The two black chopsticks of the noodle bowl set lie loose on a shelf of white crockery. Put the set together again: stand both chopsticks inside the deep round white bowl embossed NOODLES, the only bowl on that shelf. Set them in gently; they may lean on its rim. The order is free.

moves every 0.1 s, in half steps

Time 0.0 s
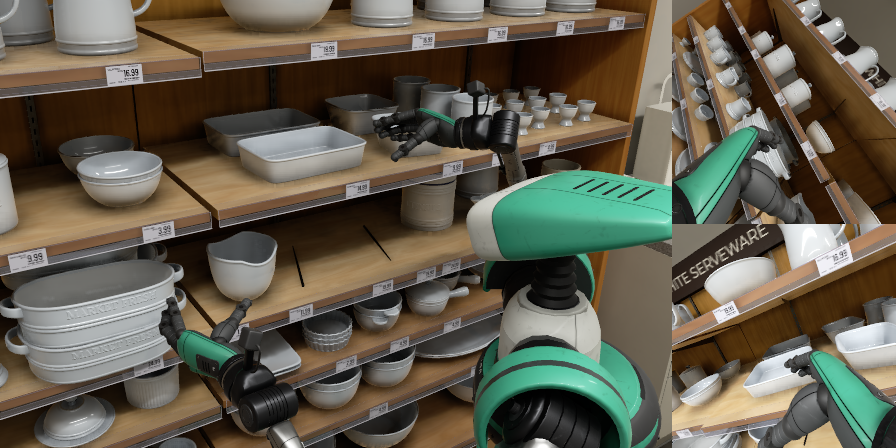C524 R530596571409541489477475594096t515488623i521606624m504606625r487607622l472604602e611643604 L456636484498482598600498502096t515512623i521394624m504394625r487393622l472396602e530689383

hold
Rm500498500
Ri498500500m500481499r500489501l500498501
Ri496500500m500456485r500458494l502476507
Ri495500500m502444462r502436467l506446496
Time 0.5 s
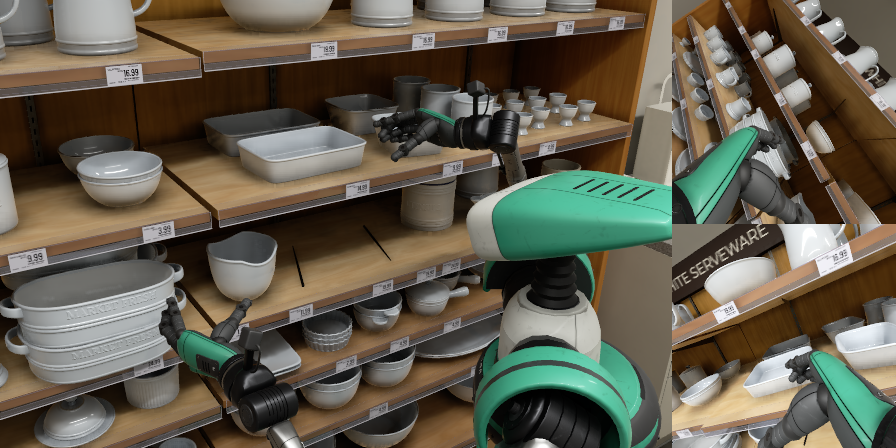C524 R530596571409541489477475594087t515488623i518605624m504574618r487579621l473591608e611643604 L456636484498482598600498502096t515512623i521394624m504394625r487393622l472396602e530689383

Rm502457456r503448447l507438468
Ri498500500m502481467r502475453l504461454
Rr501496475l501488464
Rm500499493l501500483
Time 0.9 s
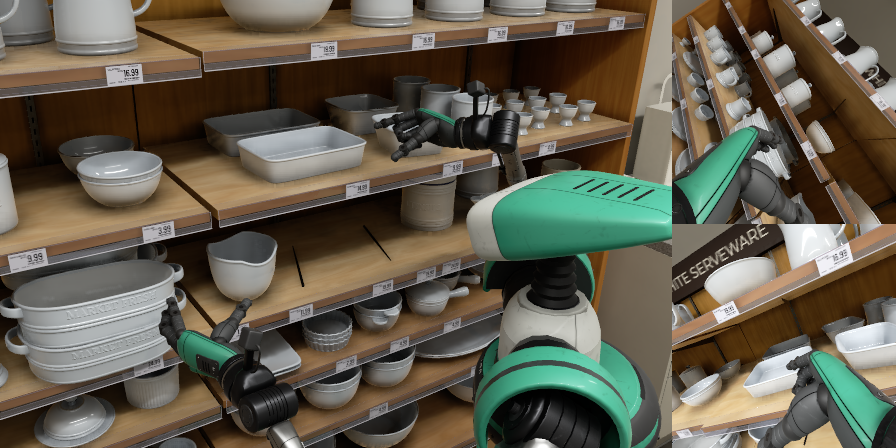C524 R530596571409541489477475594072t515488623i516605624m506544578r490540568l478539564e611643604 L456636484498482598600498502096t515512623i521394624m504394625r487393622l472396602e530689383

Rm500500496r500500498l501500495
Rr500500498
Rl500500498
hold
R500496497499498501500t500503501i499497501
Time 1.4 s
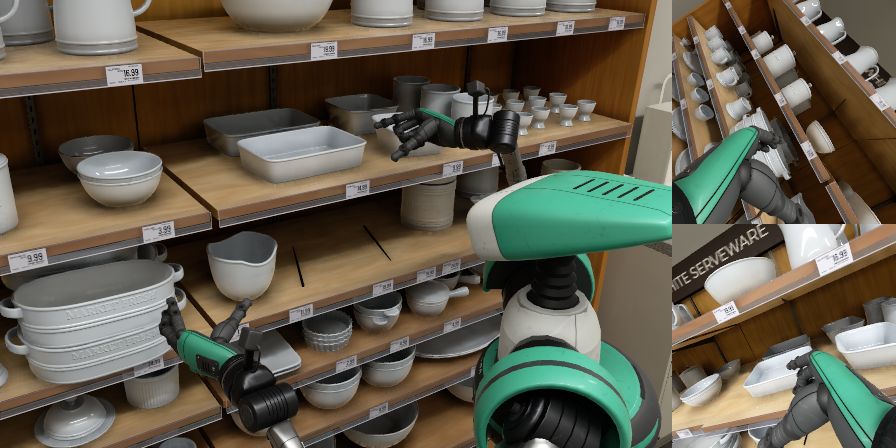C524 R530596571409541489477475594072t515488623i516605624m506544575r490540566l479539560e611643604 L456636484498482598600498502096t515512623i521394624m504394625r487393622l472396602e530689383

R498486490490490505500t500509501i499492501
R496470480479480508500t500511501i500489501
R492454469470468513500t500511500i500488500
R489444461461458516500t500509498i500488492
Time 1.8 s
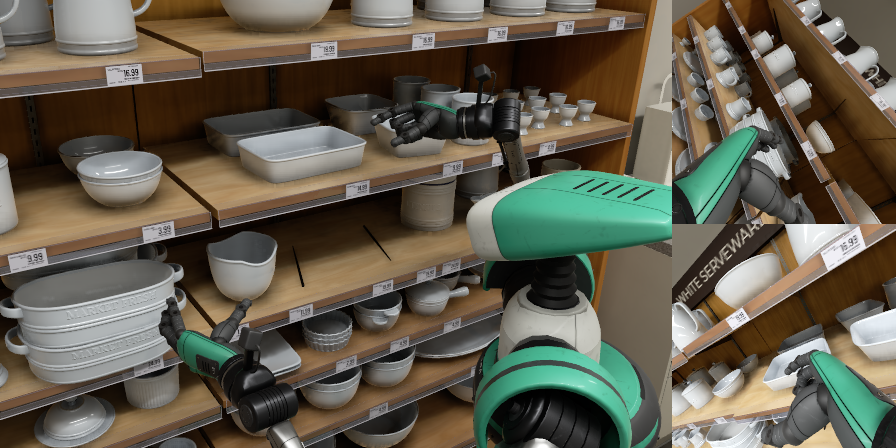C524 R528589565411531468463488592052t515500624i515592625m506544575r490540566l479539560e612642604 L456637484498482598600498502096t515512623i521394624m504394625r487393622l472396602e530689383

R489440458456454520500t500511492i500487485
R490440459456452520500t501514484i501488484
R492444461457452521500t500511484i501490489e488514505
R495446463456452522500t501509489i502489496e482518505
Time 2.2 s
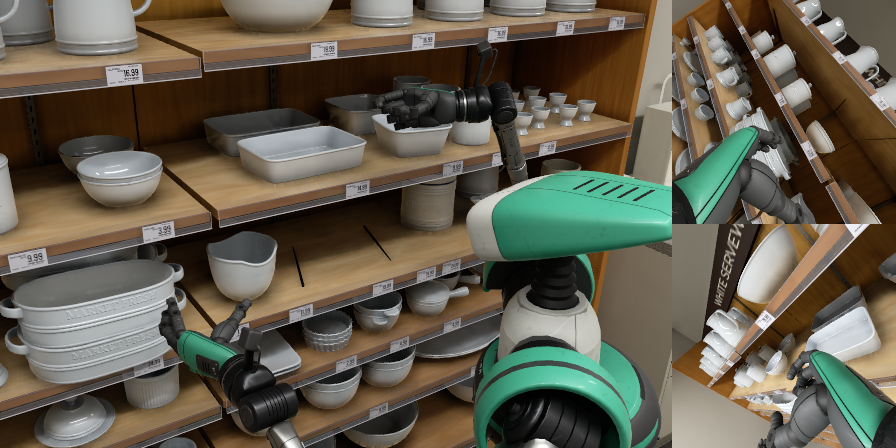C524 R527576555425504434435507575029t516516609i516576608m506544575r490540566l479539560e612642604 L456637484498482598600498502096t515512623i521394624m504394625r487393622l472396602e530690383

R495450466456452522500t501510496i502490499e478528504
R500454470456452522500t501507499i501495500
R503460473456454522500t500504500i500496500
R503464476455454524500
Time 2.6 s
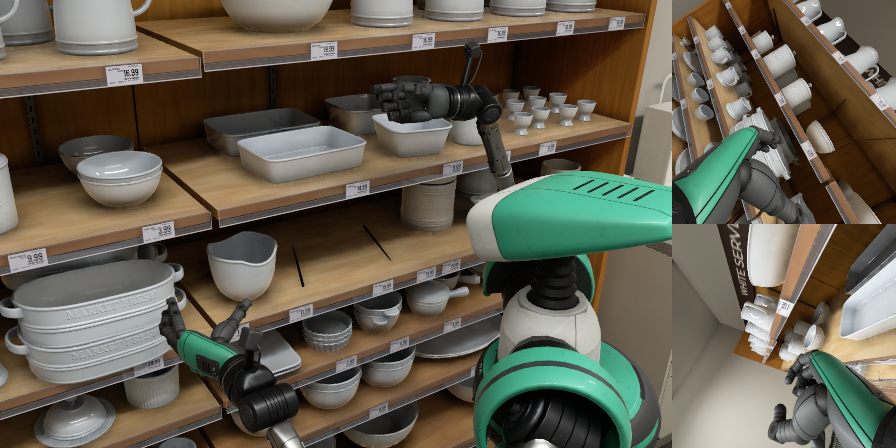C524 R528565548452470418412515546017t517523607i517568608m506544575r490540566l479539560e607648605 L456637484498482598600498502096t515512623i521394624m504394625r487393622l472396602e530690383

R504470477455456524500
R507476480456456525500t500503500
R510480482456456525500e453556493
R515486486456458525500t501503500
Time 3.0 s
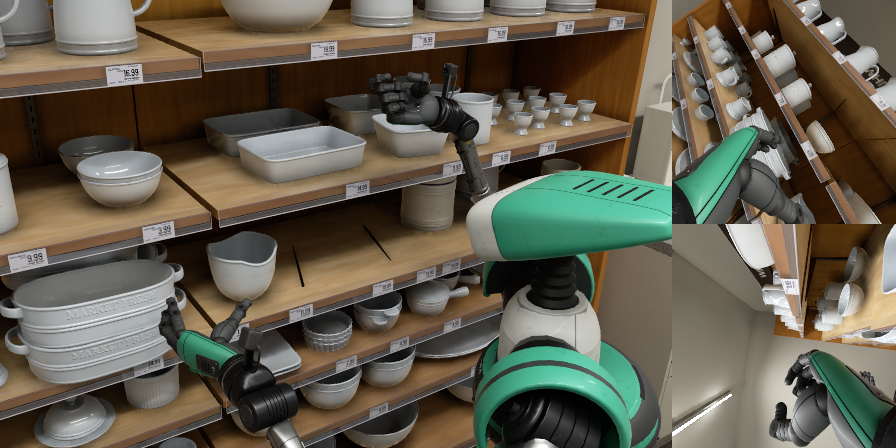C524 R531559544486438423401508512014t517526607i517567608m506544575r490540566l479539560e597659605 L456636484498482598600498502096t515512623i521394624m504394625r487393622l472396602e530690383

R518492489453460525500t500500499i500497499m500500499r500501500
R519500493453460525500t500504498i501494498m500500497r500501498l500500498
R523504499455460527500t500501499i500498499m501500500r500501500l501500500
R523508504454462528500i500502500m500500501
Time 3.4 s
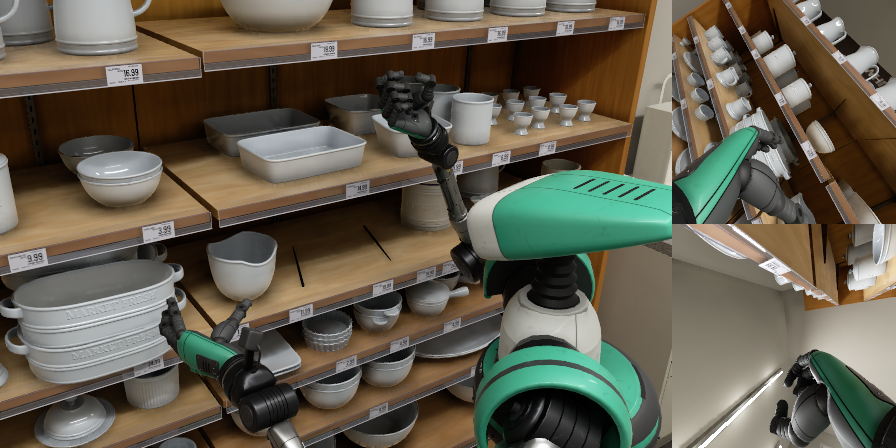C524 R537558544518417448402488484010t517528605i518563607m506544573r490541565l479539559e587672600 L456637484498482598600498502096t515512623i521394624m504394625r487393622l472396602e530689383

R525514508451464528500t500499501r500500501l500500501
R525520511452466527500
R518522516458470524500e419582417
R515522516464476522500e456550447
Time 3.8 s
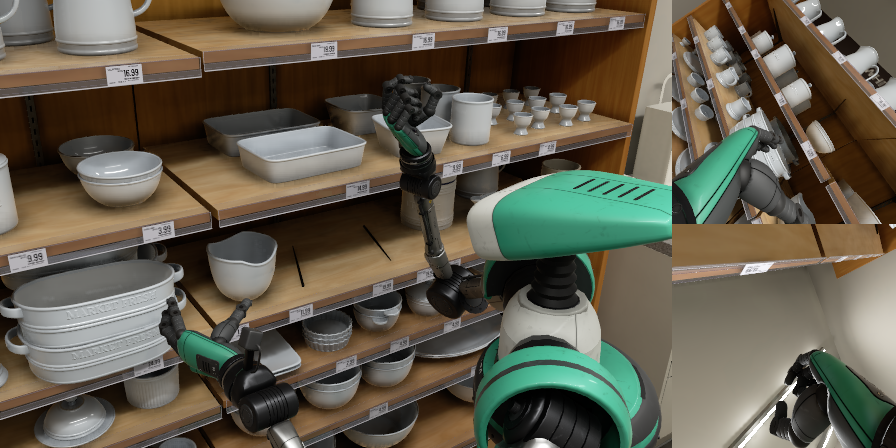C524 R542562548542411484412464470012t517527606i518566607m506544574r490540566l478539560e572688587 L456637484498482598600498502096t515512623i521394624m504394625r487393622l472396602e530689383

R515524516467478522500e486528471
R519534527463474526500e494526473
R522544538458470529500e491532462
R521560545455468532500
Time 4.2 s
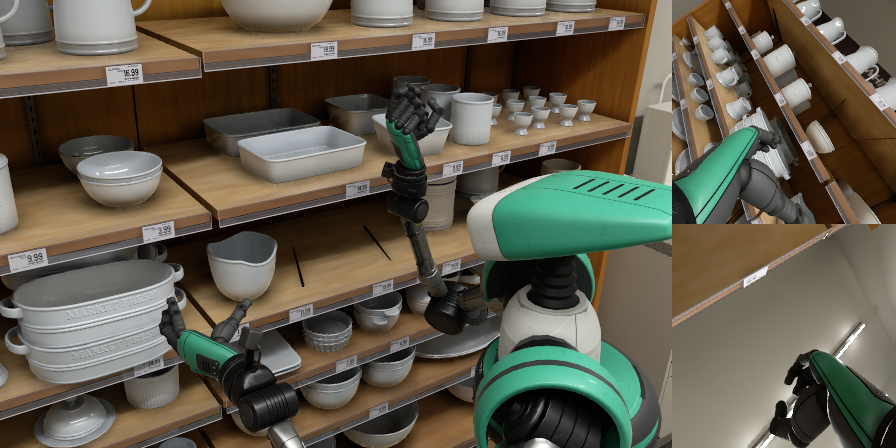C524 R547570556558420517427440468013t517527606i518566607m506544574r490540566l478539560e570695580 L456636484498482598600498502096t515512623i521394624m504394625r487393622l472396602e530689383

R520570550454466537500
R520582555457468539500
R523590558457468542500
R525598562459470544500
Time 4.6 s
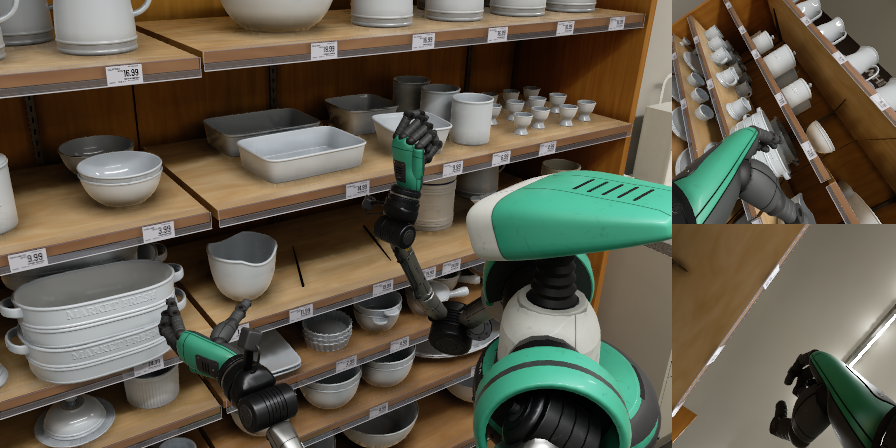C524 R552588569568449553454414477013t517527606i518566607m506544574r490540566l478539560e571702572 L456637484498482598600498502096t515512623i521394624m504394625r487393622l472396602e530689383

R524604564462472546500
R521608564463474548500
R518612564465476549500
R515612564466480550500
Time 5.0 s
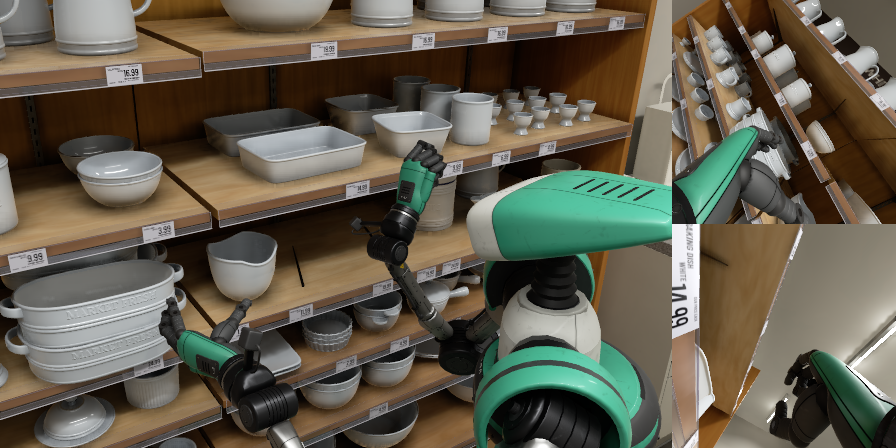C524 R556612583566488574489401495013t517527606i518566607m506544574r490540566l478539560e575709563 L456637484498482598600498502096t515512623i521394624m504394625r487393622l472396602e530689383

R514614563466484553500
R509614562469488556500
R504616562471490557500
R498614565472492558500
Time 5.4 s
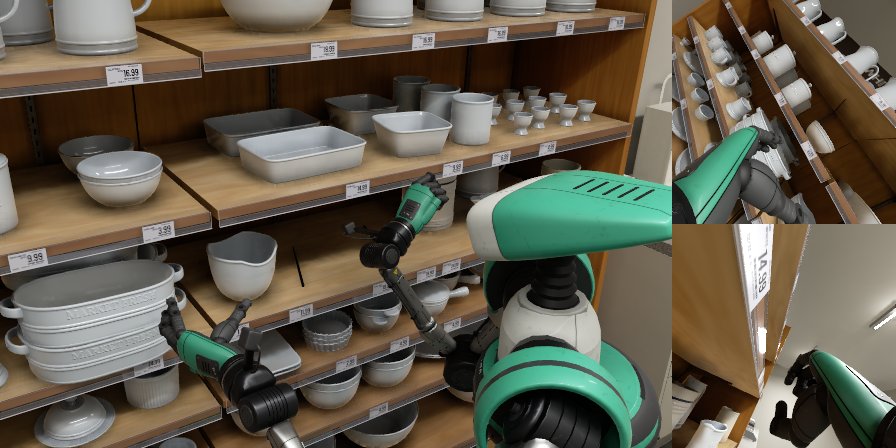C524 R558638595556529578527405516013t517527606i518566607m506544574r490540566l478539560e577714555 L456637484498482598600498502096t515512623i521394624m504394625r487393622l472396602e530689383

R497612567473496561500
R491606567474500562500
R487600566474500562500
R483594565475502564500e468492482
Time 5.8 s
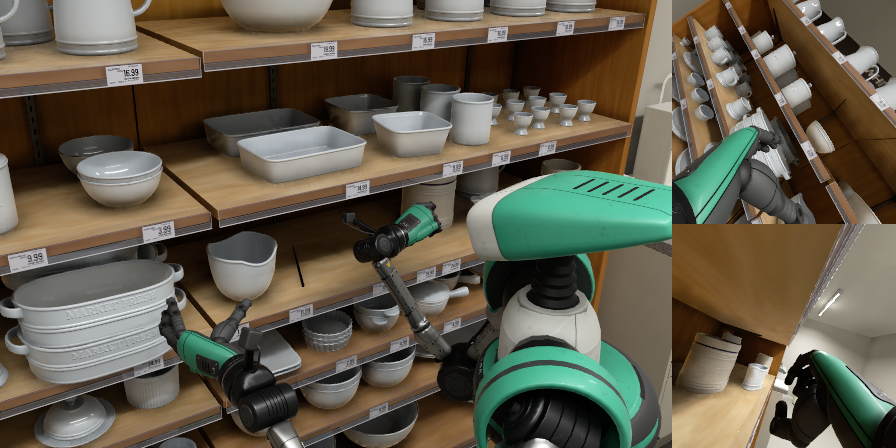C524 R555661609535562570564430531013t517527606i518566607m506544574r490540566l478539560e573714548 L456637484498482598600498502096t515512623i521394624m504394625r487393622l472396602e530689383

R480590565477506562500
R473584567478510564500
R469578566478512561500
R471562557482510551500
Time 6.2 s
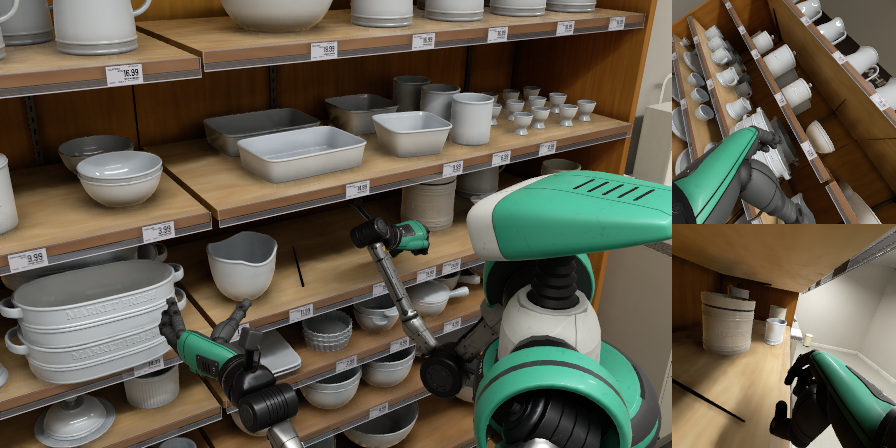C524 R549678621508581557589468532013t517527606i518567607m506544574r490540566l478539560e565711546 L456637484498482598600498502096t515512623i521394624m504394625r487393622l472396602e530689383

R477544544487508536500
R486524525493504520500
hold
hold
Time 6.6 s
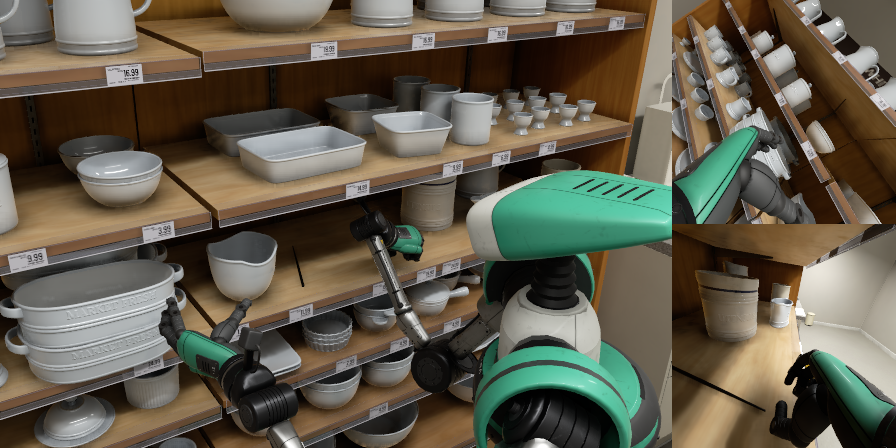C524 R546683625499584554593481531013t517527606i518567607m506544574r490540566l478539560e560709545 L456637484498482598600498502096t515512623i521394624m504394625r487393622l472396602e530689383

hold
hold
hold
R503498503
hold
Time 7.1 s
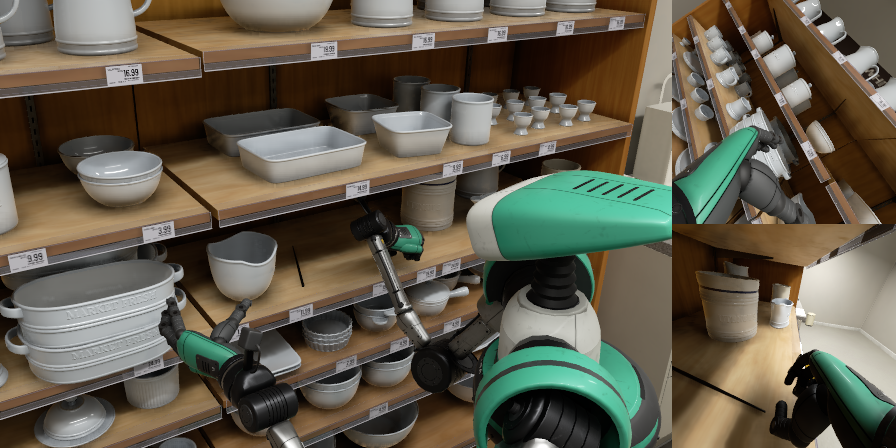C524 R546683626499584554593481531013t517527606i518567607m506544574r490540566l478539560e560709546 L456637484498482598600498502096t515512623i521394624m504394625r487393622l472396602e530689383

R501498501
hold
hold
R488500513498502506500
R478502528496504510500
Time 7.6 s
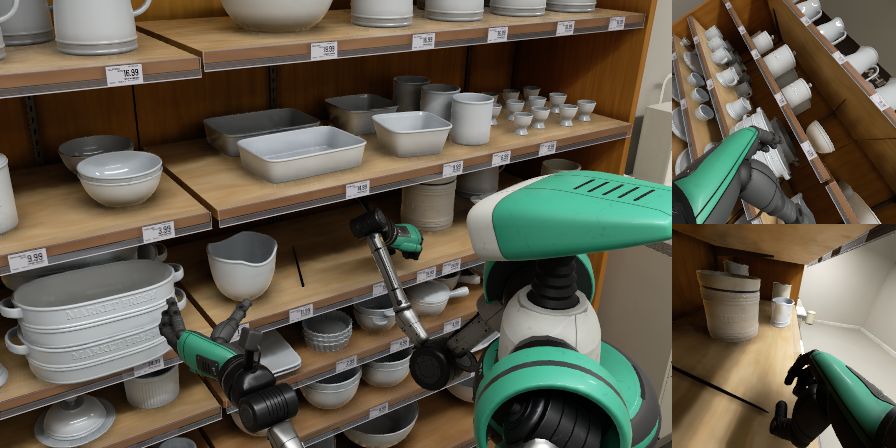C524 R544683627498585553594484531013t517527606i518567607m506544574r490540566l478539560e559708546 L456636484498482598600498502096t515512623i521394624m504394625r487393622l472396602e530689383

R471506541495506517500
R470512549494506522500
R472516547493506520500
R477518538492504515500
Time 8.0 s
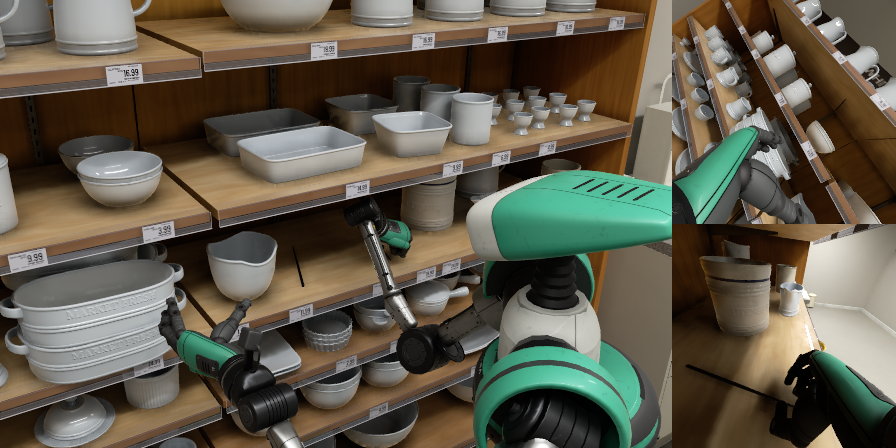C524 R538686637489586549596497527013t517527606i518567607m506544574r490540566l478539560e553702551 L456637484498482598600498502096t515512623i521394624m504394625r487393622l472396602e530689383

R485520526493502507500
R491522519495500503500
R497520513496500502500
R499516510497500500500
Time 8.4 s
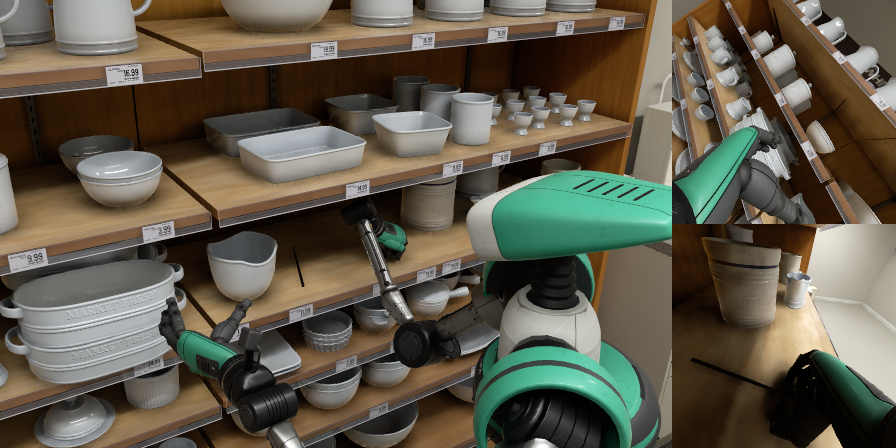C524 R536690640487588546597501526013t517527606i518567607m506544574r490540566l478539560e551700552 L456637484498482598600498502096t515512623i521394624m504394625r487393622l472396602e530689383

R499508504
R500504500
hold
Ri499500501
Rt500502501i500498501
Rt500505501i500496501
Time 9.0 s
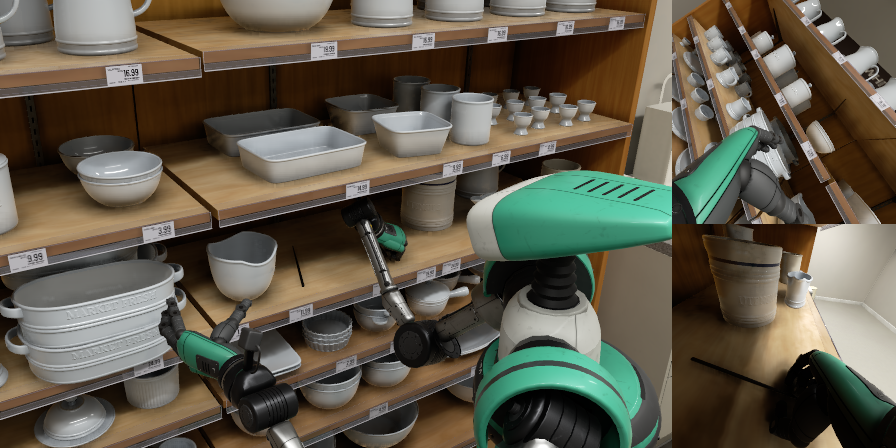C524 R536690641487588546596501526012t517528606i518566607m506544574r490540566l478539560e551700553 L456637484498482598600498502096t515512623i521394624m504394625r487393622l472396602e530689383

Rt500505500i500496500
Ri500495500
Ri501495500
Rt500501500
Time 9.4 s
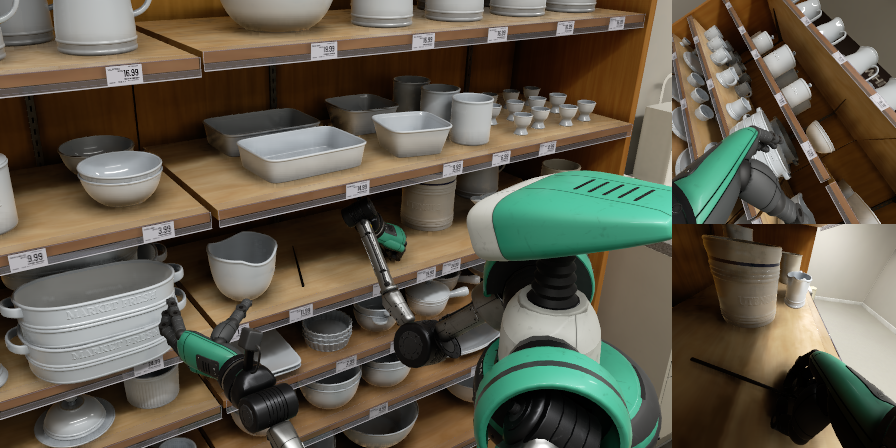C524 R537690641487588546597501526005t518532606i518561607m506544574r490540566l478539560e552700553 L456637484498482598600498502096t515512623i521394624m504394625r487393622l472396602e530689383

Rt500502500i501496500
Rt500503500i500496500
Ri500496500
Rt499503500i500496500
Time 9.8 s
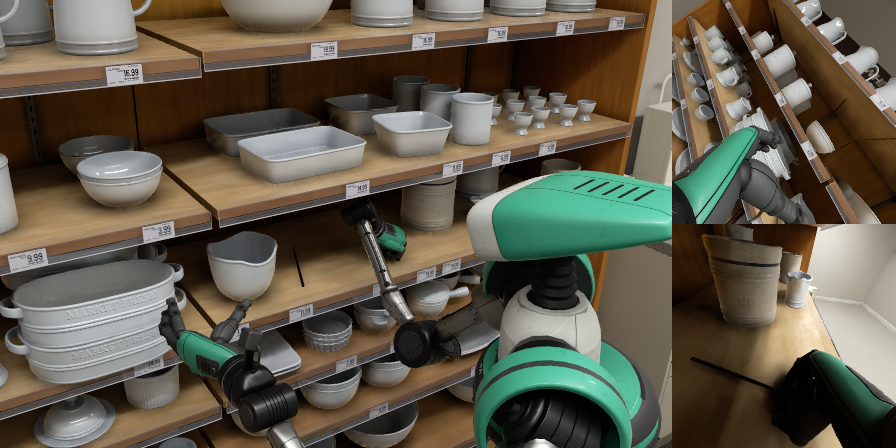C524 R536690641487588546597501526000t518535606i519557607m506544574r490540566l478539560e551700553 L456637484498482598600498502096t515512623i521394624m504394625r487393622l472396602e530689383

Rt499503500i500496500
Ri500496500
Rt499503500i500496500
hold
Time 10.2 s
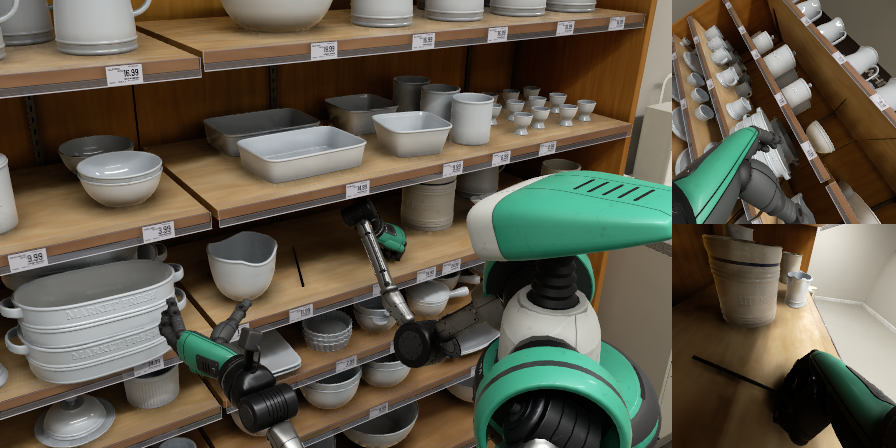C524 R536690641487588546597501526000t518537606i519553608m506544574r490540566l478539560e551700553 L456637484498482598600498502096t515512623i521394624m504394625r487393622l472396602e530689383

Rt500499500i500499500
Rt500502498i500497498m500500498r500500498l501500498
Ri501497498m500500497r500500497
Rt500504498i501496498m500500497l501501497
Rm500500497r500500497
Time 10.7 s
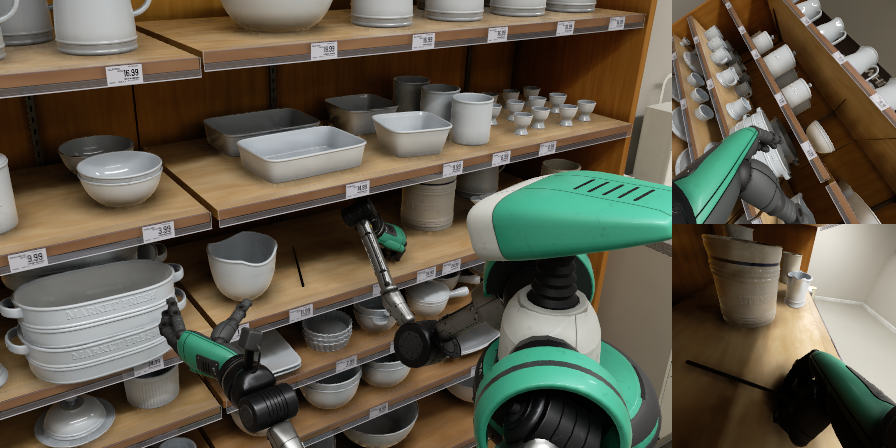C524 R536690641487588546597501526000t518537606i519552607m506544571r490540563l479539557e552700553 L456637484498482598600498502096t515512623i521394624m504394625r487393622l472396602e530689383

Rm500500497r500500497l501500497
Rm500500497l500500498
R500500500m500500497r500500497l500500498
R499492501
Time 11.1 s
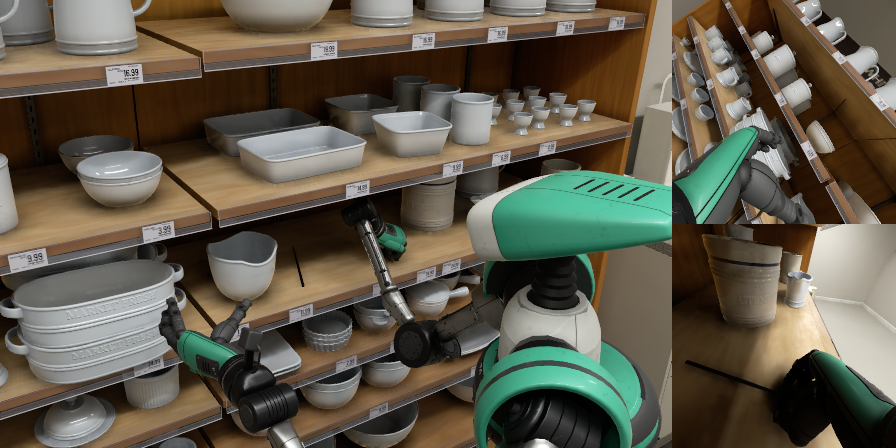C524 R536690641487588545596501526000t518537606i520552608m506544567r490540560l479540555e551700553 L456637484498482598600498502096t515512623i521394624m504394625r487393622l472396602e530689383

R499482501500498500500m500500497r500501498l500501498
R496476502503492500500t500502499i500498499m500501498
R495476503507482501500m500501500l500501500
R489484506509472502500m500500501r500501501
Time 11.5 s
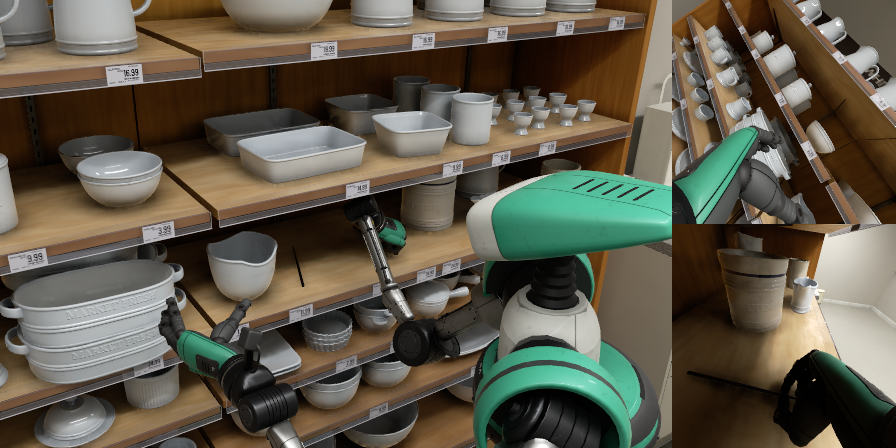C524 R535686641483587547594500535000t518537606i519552608m506544566r490541559l478541553e551699553 L456637484498482598600498502096t515512623i521394624m504394625r487393622l472396602e530689383

R486492509510468504500m500500502l500500501e521520494
R484494509512464505500
R484492509513462503500
R481490510513462503500
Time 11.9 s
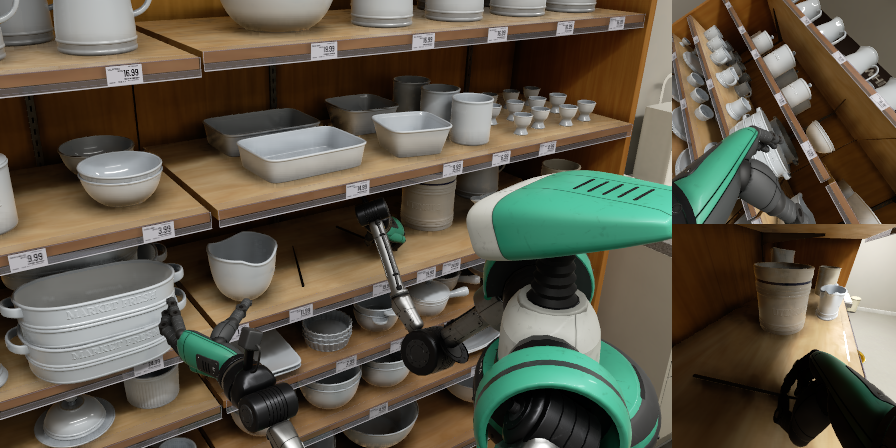C524 R531684643469583547582498558000t518537606i519552608m506544567r490542560l478541554e555703552 L456637484498482598600498502096t515512623i521394624m504394625r487393622l472396602e530689383

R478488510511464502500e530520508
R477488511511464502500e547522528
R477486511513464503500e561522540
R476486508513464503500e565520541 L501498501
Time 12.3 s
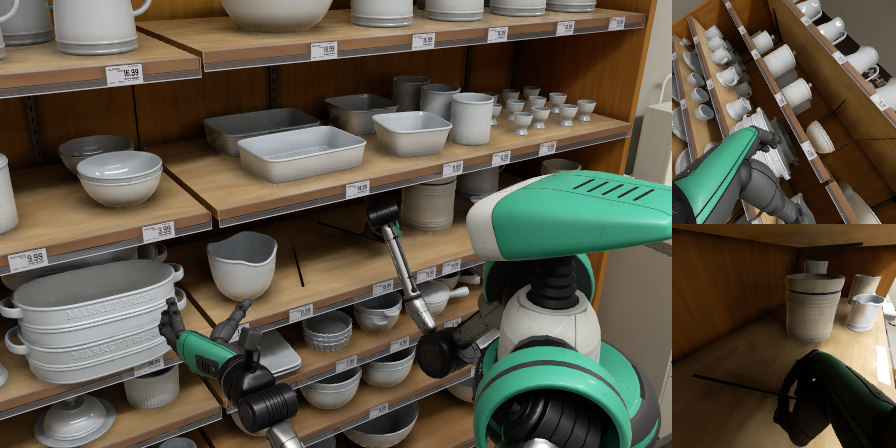C524 R525682645456578544564494576000t518537606i519552608m506544567r490542560l478541554e564708556 L456636484498482598600498502096t515512623i521394624m504394625r487393622l472396602e530689383

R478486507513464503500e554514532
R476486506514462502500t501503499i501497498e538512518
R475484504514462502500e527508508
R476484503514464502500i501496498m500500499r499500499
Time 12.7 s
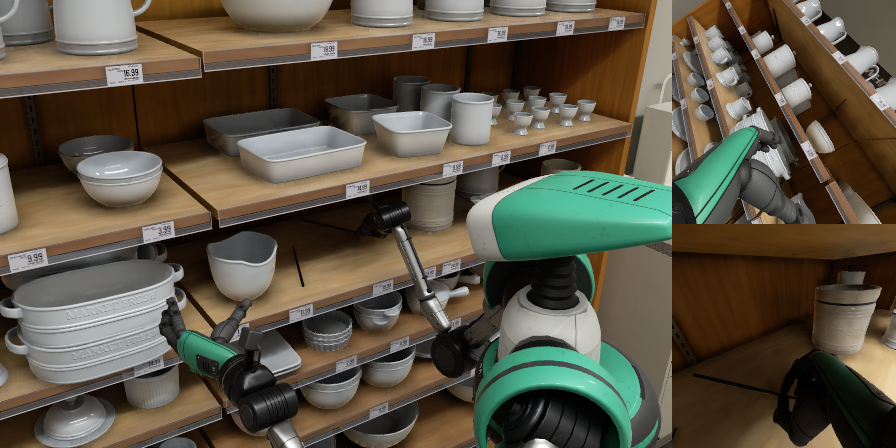C524 R519679646444574538542486590000t518537606i520552608m506544567r490542560l478541554e573710561 L456636484498482598600498502096t515512623i521394624m504394625r487393622l472396602e530690383

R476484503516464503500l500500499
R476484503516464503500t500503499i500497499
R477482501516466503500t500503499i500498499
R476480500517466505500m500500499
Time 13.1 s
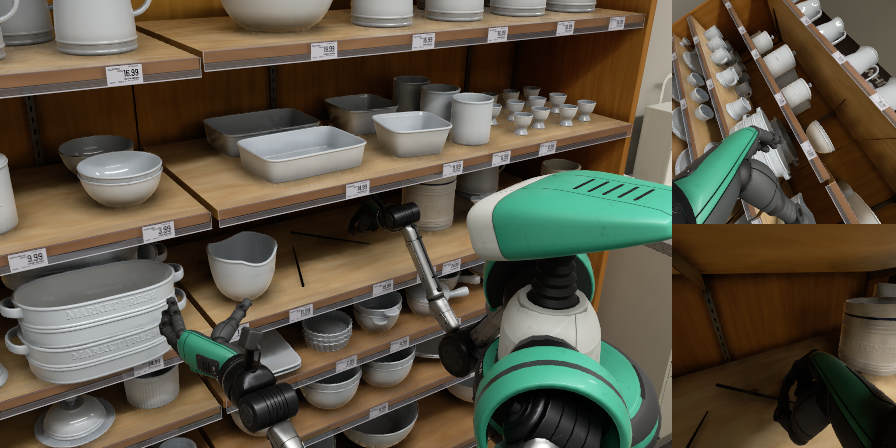C524 R514675646434569530519476595000t518539606i520550607m506544566r490542559l478541553e577711562 L456636484498482598600498502096t515512623i521394624m504394625r487393622l472396602e530689383

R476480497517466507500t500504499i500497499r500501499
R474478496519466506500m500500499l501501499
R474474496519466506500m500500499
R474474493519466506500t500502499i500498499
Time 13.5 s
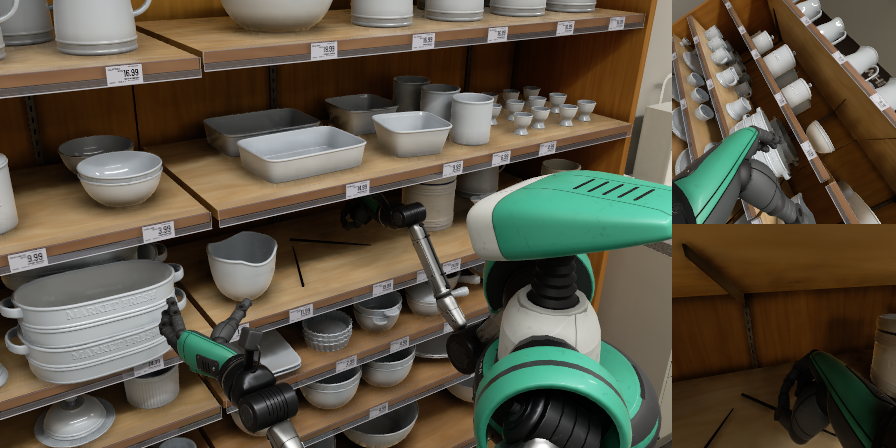C524 R508670645426563521496464593000t518539606i519550608m506544565r490543558l479542552e582711565 L456636484498482598600498502096t515512623i521394624m504394625r487393622l472396602e530689383

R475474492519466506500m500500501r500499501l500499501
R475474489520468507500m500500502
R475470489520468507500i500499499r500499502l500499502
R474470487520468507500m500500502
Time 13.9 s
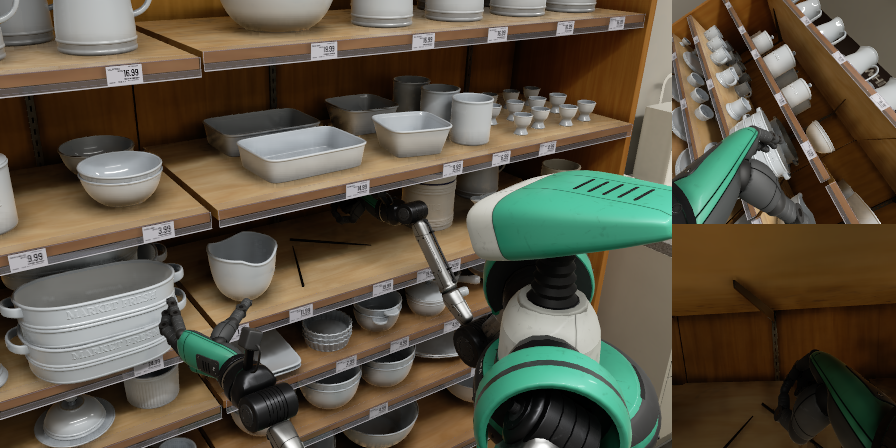C524 R502665642419558511477451584000t518539606i519551608m506544567r490541559l478540554e586709570 L456636484498482598600498502096t515512623i521394624m504394625r487393622l472396602e530689383

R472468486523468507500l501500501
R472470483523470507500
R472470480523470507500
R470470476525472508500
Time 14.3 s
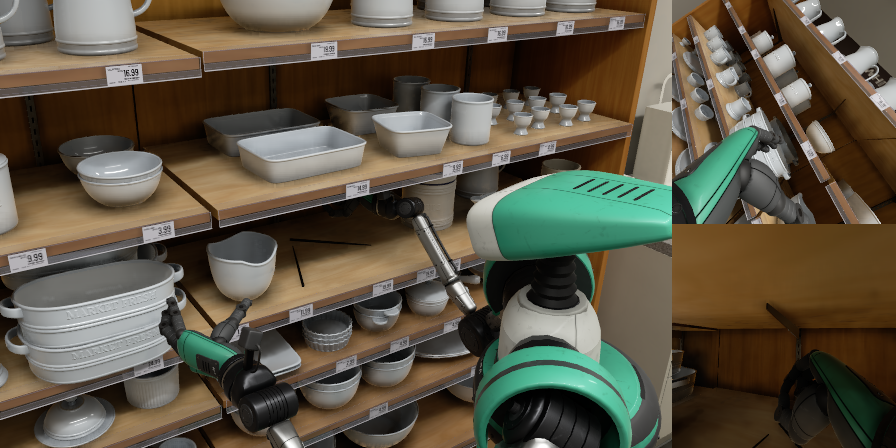C524 R496659638415553502462437568000t518539606i519551608m506544567r490541560l479540555e590706575 L456636484498482598600498502096t515512623i521394624m504394625r487393622l472396602e530689383

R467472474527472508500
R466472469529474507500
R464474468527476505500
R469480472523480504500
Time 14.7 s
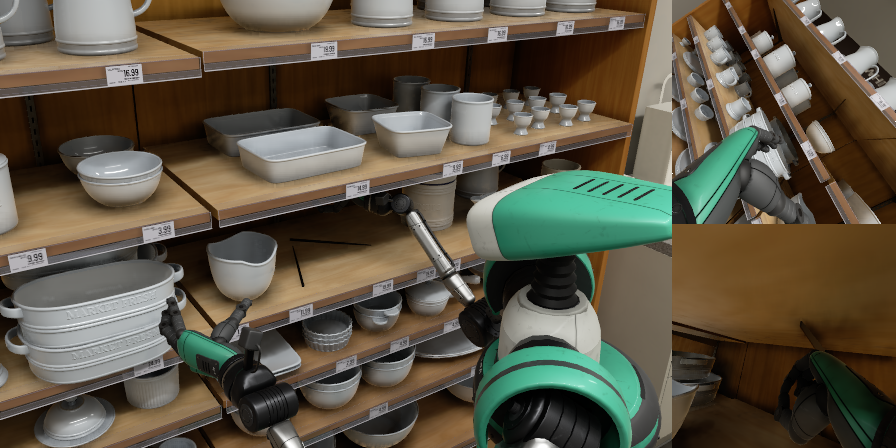C524 R489653631413550497455424546000t518539606i519551608m506544567r490541560l479540555e591703580 L456636484498482598600498502096t515512623i521394624m504394625r487393622l472396602e530689383

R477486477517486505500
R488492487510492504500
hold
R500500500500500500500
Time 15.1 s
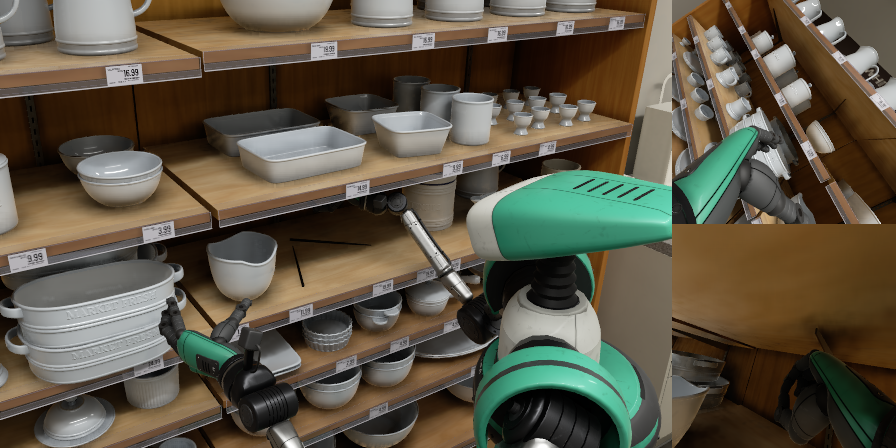C524 R486652629413548496454420539000t518539606i519551608m506544567r490541560l479540555e590701581 L456636484498482598600498502096t515512623i521394624m504394625r487393622l472396602e530689383

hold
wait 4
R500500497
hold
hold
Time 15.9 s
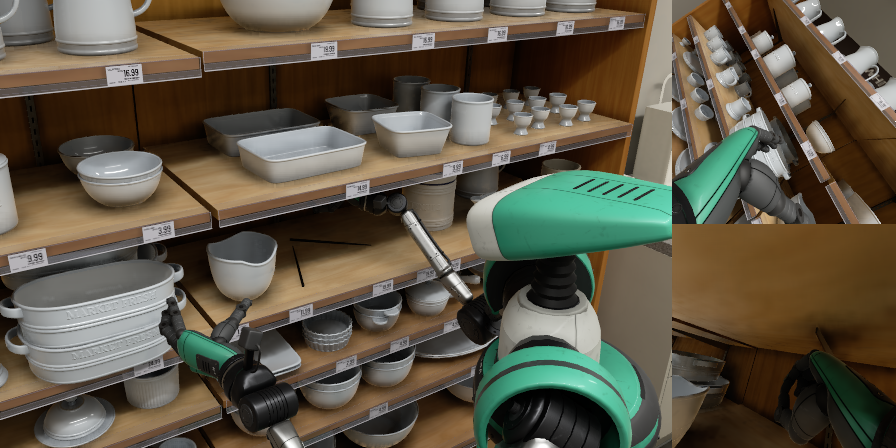C524 R486652629413548496454420539000t518539606i519551608m506544567r490541560l479540555e590702581 L456636484498482598600498502096t515512623i521394624m504394625r487393622l472396602e530689383

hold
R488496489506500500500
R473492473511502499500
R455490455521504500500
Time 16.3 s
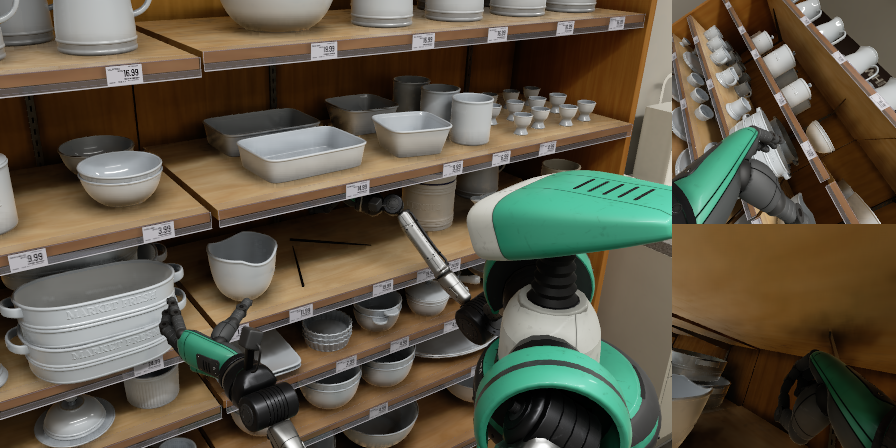C524 R483651626413549499454418535000t518539606i519551608m506544567r490541560l479540555e589701581 L456636484498482598600498502096t515512623i521394624m504394625r487393622l472396602e530689383

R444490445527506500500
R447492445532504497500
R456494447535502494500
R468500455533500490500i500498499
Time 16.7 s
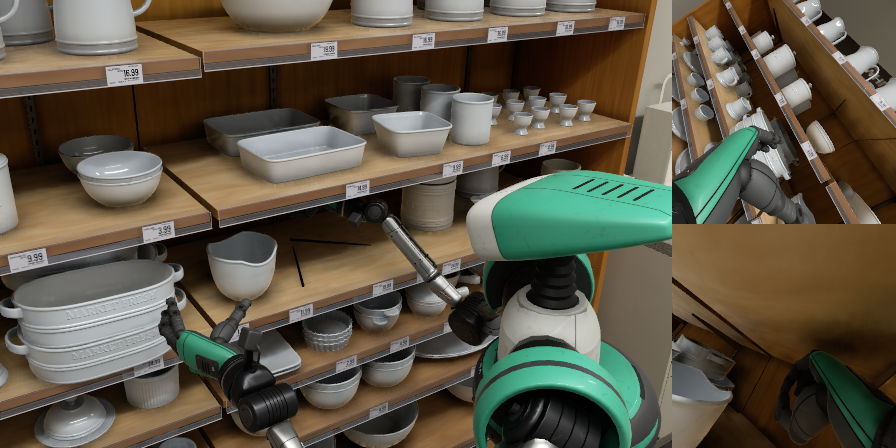C524 R472650615414550513452414516000t518539606i519551608m506544567r490541560l479540555e585701580 L456636484498482598600498502096t515512623i521394624m504394625r487393622l472396602e530689383

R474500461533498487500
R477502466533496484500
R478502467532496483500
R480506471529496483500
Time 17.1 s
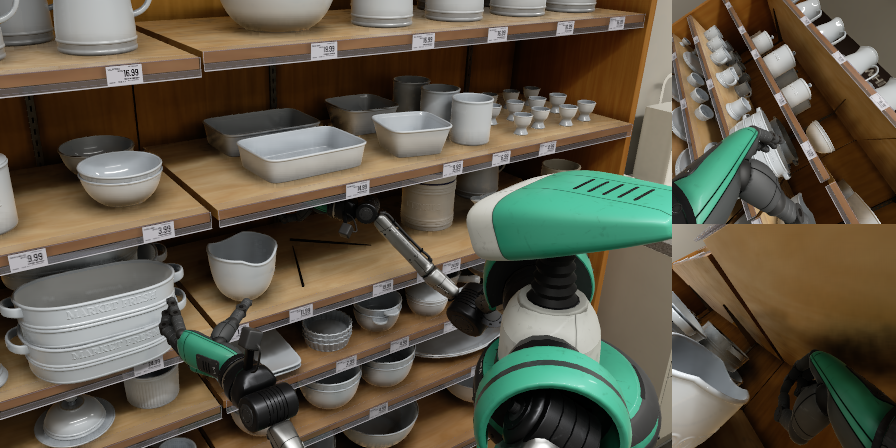C524 R468651608420556523442419496000t518539606i519551608m506544567r490541560l479540555e584697584 L456636484498482598600498502096t515512623i521394624m504394625r487393622l472396602e530689383

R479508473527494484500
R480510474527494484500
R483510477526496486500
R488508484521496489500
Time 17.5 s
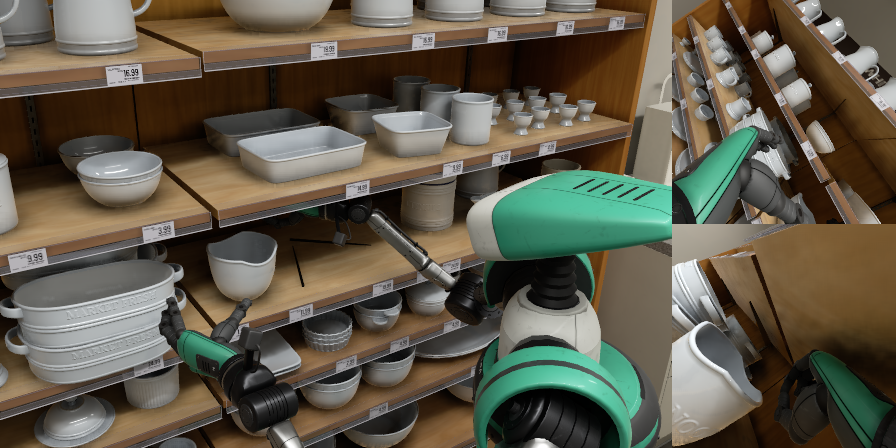C524 R464654604425559532434428479000t518539606i519551608m506544567r490541560l479540555e583693587 L456636484498482598600498502096t515512623i521394624m504394625r487393622l472396602e530689383

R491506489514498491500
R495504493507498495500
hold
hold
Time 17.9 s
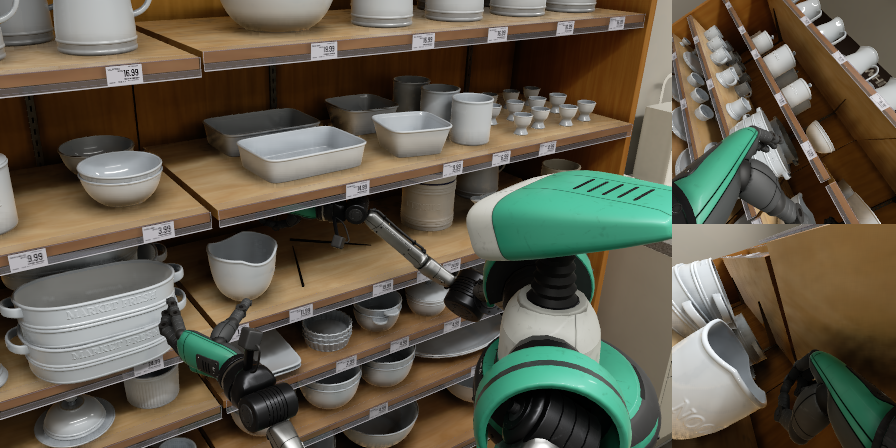C524 R463654603427559534432431475000t518539606i519551608m506544567r490541560l479540555e582691589 L456636484498482598600498502096t515512623i521394624m504394625r487393622l472396602e530689383

hold
R511506515492508501500
R523516534483516501500t500499500i500502500m500500502r500500502l500500501
R541526550473524503500t500493500i499510500r500498503l501499503
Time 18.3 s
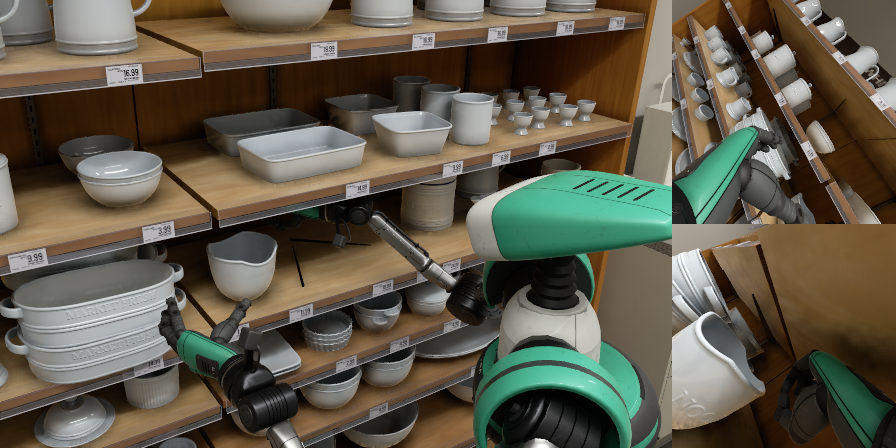C524 R466657607429562534431429486000t518539606i519552608m506544568r490541561l479540555e584693587 L456636484498482598600498502096t515512623i521394624m504394625r487393622l472396602e530689383

R555530562466530505500t500489501i498514500m500500502r500498504
R566528564463534505500t500490502i498513500m500500502l500498503
R572526564463536502500t500494501i499507500m500500502r500500502l500500502
R576526559463538502500t500498500m500500504r500500502l500500502
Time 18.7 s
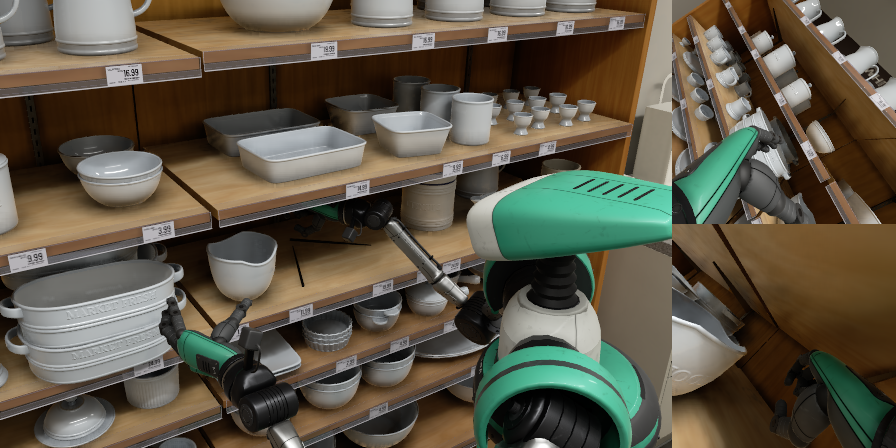C524 R480662620435568534435427520012t518528607i517566608m506544571r490540565l479539559e588701581 L456636484498482598600498502096t515512623i521394624m504394625r487393622l472396602e530689383

R577526558463538502500e503534460
R580526555463538502500r500501501
R583528555463536502500
R584528553463536502500
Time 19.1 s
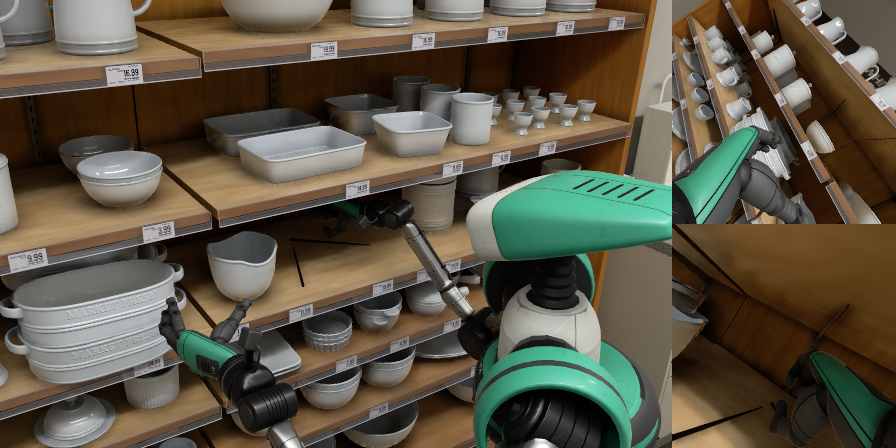C524 R497668632441575531446436554012t518528607i517566608m507544574r490540566l479539560e589707574 L456636484498482598600498502096t515512623i521394624m504394625r487393622l472396602e530689383

R587528550462538504500
R586528547462538504500
R588528546465538504500
R586530544465538504500
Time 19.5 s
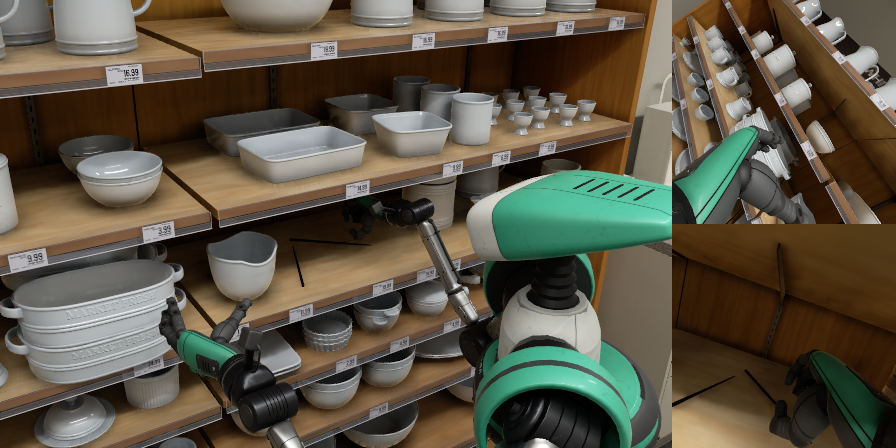C524 R515674641446580526467452581012t518528607i517566608m507544574r490540566l479539560e590710569 L456636484498482598600498502096t515512623i521394624m504394625r487393622l472396602e530689383

R586530542463536505500
R583530539463536505500
R577528536463536505500
R563524529462536504500
